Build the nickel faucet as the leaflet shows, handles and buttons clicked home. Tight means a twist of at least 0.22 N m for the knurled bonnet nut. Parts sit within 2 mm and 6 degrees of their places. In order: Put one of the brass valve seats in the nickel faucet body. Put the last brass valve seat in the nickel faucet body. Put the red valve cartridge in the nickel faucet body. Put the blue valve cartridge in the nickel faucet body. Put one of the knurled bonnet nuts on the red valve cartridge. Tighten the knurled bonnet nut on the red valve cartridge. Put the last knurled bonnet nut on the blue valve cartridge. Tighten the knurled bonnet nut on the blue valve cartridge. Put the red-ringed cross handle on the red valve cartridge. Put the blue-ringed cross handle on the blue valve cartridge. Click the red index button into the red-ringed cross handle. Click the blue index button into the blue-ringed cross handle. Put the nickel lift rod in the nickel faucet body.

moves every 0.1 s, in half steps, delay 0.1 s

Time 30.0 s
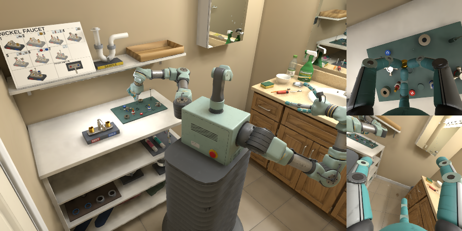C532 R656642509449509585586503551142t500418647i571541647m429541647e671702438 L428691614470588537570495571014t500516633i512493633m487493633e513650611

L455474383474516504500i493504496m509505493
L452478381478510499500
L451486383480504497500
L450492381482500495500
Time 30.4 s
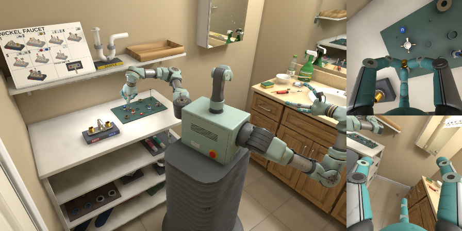C532 R656642509449509585586503551142t500418647i571541647m429541647e671702438 L420687595471592527577506564014t500516633i513493633m488493633e497649610

L451500383484494493500e400508474
L450504381485488491500e398510468
L449506383487484487500e395508460
L447504383487482483500e393502451
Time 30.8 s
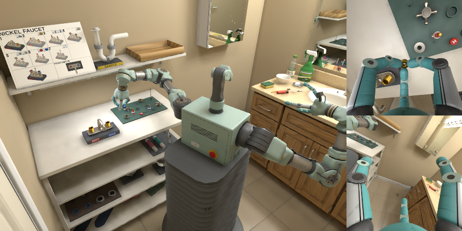C532 R656642509449509585586503551142t500418647i571541647m429541647e671702438 L412687573474595516575509565013t500516633i513493633m488493633e478649605

L449498389487482477500e392502443
L451494397486482475500e396506436
L459490416488482473500
L466494436490484473500
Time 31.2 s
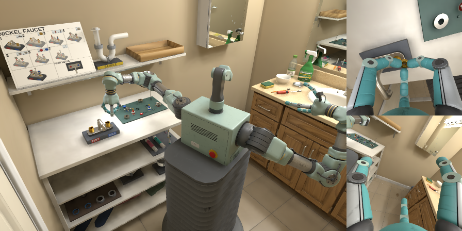C532 R656642509449509585586503551142t500418647i571541647m429541647e671702438 L402687550489599504568505574013t500516633i513493633m488493633e458649595

L475500457493488476500t500495497i492504495m507505495
L484506471493492482500
L491510483
L495510488498498496500
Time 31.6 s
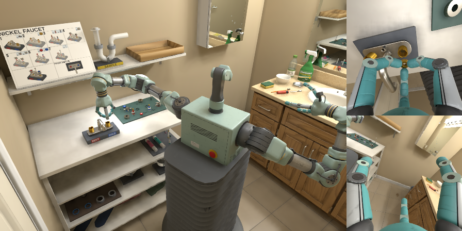C532 R656642509449509585586503551142t500418647i571541647m429541647e671702438 L398688542503600499562499578013t500516633i513493633m488493633e447651586

L498508494
L498506496
L498504498
hold
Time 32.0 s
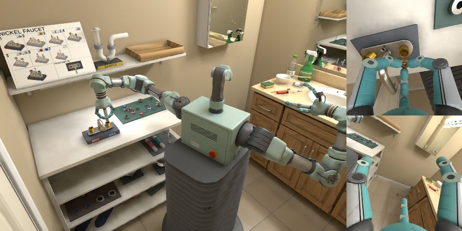C532 R656642509449509585586503551142t500418647i571541647m429541647e671702438 L397690542504600498562499579013t500516633i513493633m488493633e446652585

L500500498
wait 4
L500498498502500498500
hold
hold
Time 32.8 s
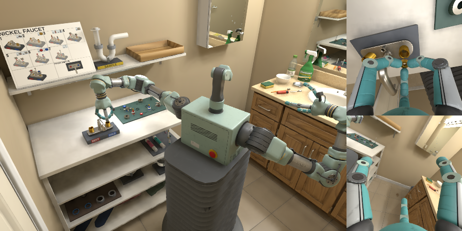C532 R656642509449509585586503551142t500418647i571541647m429541647e671702438 L397690542504600498562499579013t500516633i513493633m488493633e446652585

hold
L496506504504500504500
L495516512506500508500
L495522512506500506500
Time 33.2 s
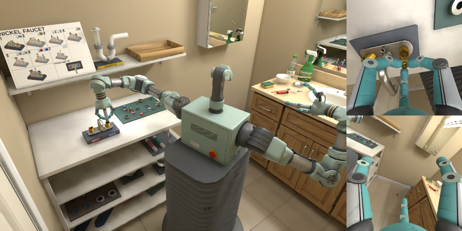C532 R656642509449509585586503551142t500418647i571541647m429541647e671702438 L397690542504600500562498579013t500516633i513493633m488493633e446652585

L498522506504500504500
L500522500i492504494
L500518498
L498512498
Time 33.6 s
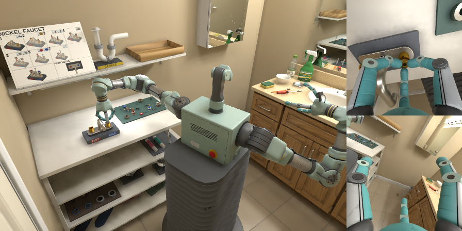C532 R656642509449509585586503551142t500418647i571541647m429541647e671702438 L397695544501600503562497578013t500516633i513493633m488493633e447652586

L500504498
hold
hold
hold
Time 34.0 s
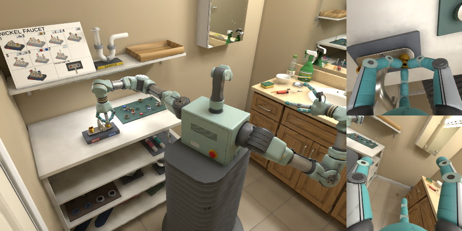C532 R656642509449509585586503551142t500418647i571541647m429541647e671702438 L396697544501600503562497579013t500516633i512493633m488493633e447652587

Lt500497498i496502497m503502498
Lt500501500i499500500m501500500
Lt500502500i501499500m499499500
Lt500503500i503499500m497498500
Lt500505500i507496500m494497500
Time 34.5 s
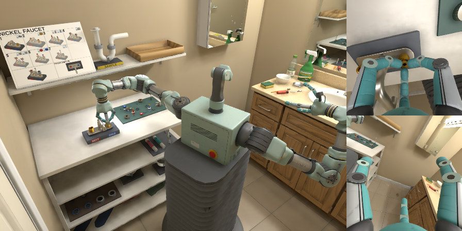C532 R656642509449509585586503551142t500418647i571541647m429541647e671702438 L396697544501600503562497578014t500516633i512493633m487493633e447652587

Li505497500m495497500
Lt500502500
hold
hold
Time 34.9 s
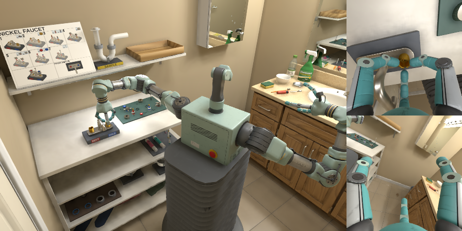C532 R656642509449509585586503551142t500418647i571541647m429541647e671702438 L397697544501600503562497578026t500521633i518490633m482490633e447652587

hold
L500482500500502502500t500504500i504498500m497498500
L502470502500506506500
L508466505503514512500m497498500
L515472511503522520500
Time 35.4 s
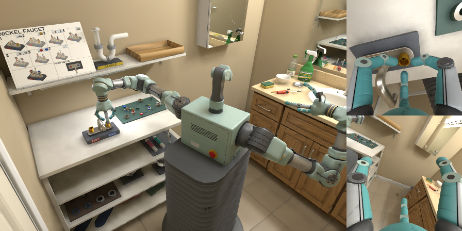C532 R656642509449509585586503551142t500418647i571541647m429541647e671702438 L397694544499600503564499577032t500525633i521488633m479488633e448651587

L519478517504530526500
L523482521502532528500
L526486524502534526500
L530488530502536524500
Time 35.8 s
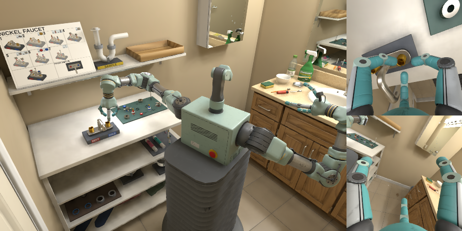C532 R656642509449509585586503551142t500418647i571541647m429541647e671702438 L400690548483598506576509564034t500525633i522488633m478488633e454650592

L534492536499538522500
L539494540499538520500
L543496545497538518500
L545496549497540516500
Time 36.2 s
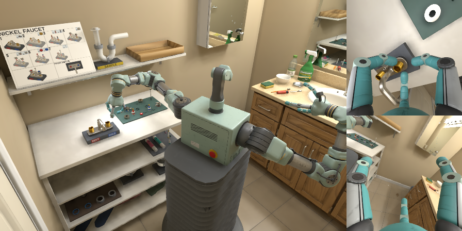C532 R656642509449509585586503551142t500418647i571541647m429541647e671702438 L406689555472595511587521544034t500525633i522488633m478488633e464651599

L545498551497542516500e566518532
L545498551497542514500
L547500553495542510500
L548498555495542508500
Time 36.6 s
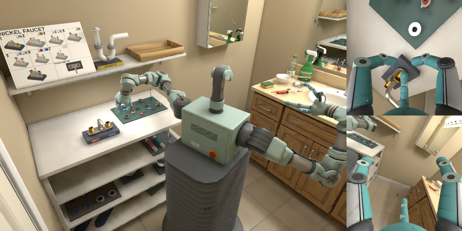C532 R656642509449509585586503551142t500418647i571541647m429541647e671702438 L415689566466592517593531519034t500525633i522488633m478488633e476653605

L548498555494542506500
L547498553494542506500
L545498549494542506500
L541498548494542506500
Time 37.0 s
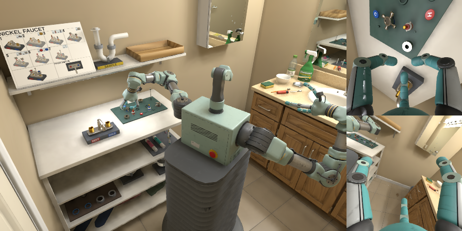C532 R656642509449509585586503551142t500418647i571541647m429541647e671702438 L424689576467592523593536493034t500525633i522488633m478488633e489655609

L537498542492542506500
L530500538490542507500
L524508535491540509500e538526506
L516516531491538509500e532534506
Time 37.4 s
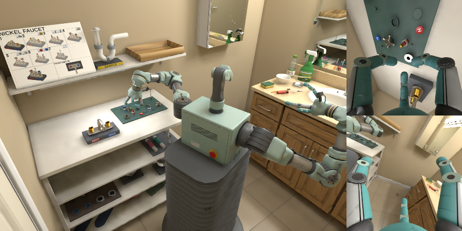C532 R656642509449509585586503551142t500418647i571541647m429541647e671702438 L430689584469591526586539466034t500525633i522488633m478488633e498656611

L506528526492526506500e522540501
L497534518496516504500
L493526510
L494514504
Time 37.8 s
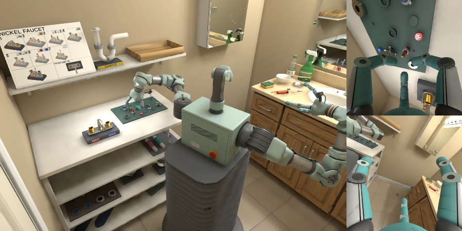C532 R656642509449509585586503551142t500418647i571541647m429541647e672702438 L432693589469591527578540452034t500525633i522488633m478488633e502663611

L496504500500500500500
hold
hold
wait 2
L496504500496500496500
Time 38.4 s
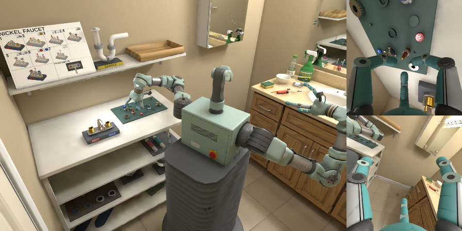C532 R656642509449509585586503551142t500418647i571541647m429541647e672702438 L431696590469591527577541451034t500525633i522488633m478488633e502664611

L494510502491500491500
L488518507485500483500
L487524511481500479500
L485530511478500473500
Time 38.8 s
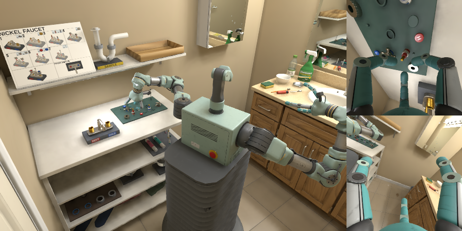C532 R656642509449509585586503551142t500418647i571541647m429541647e672702438 L430697590473593524579536450034t500525633i522488633m478488633e501665611

L487532511476500473500
L488530507476500473500
L490526505479500477500
L494522502485500481500
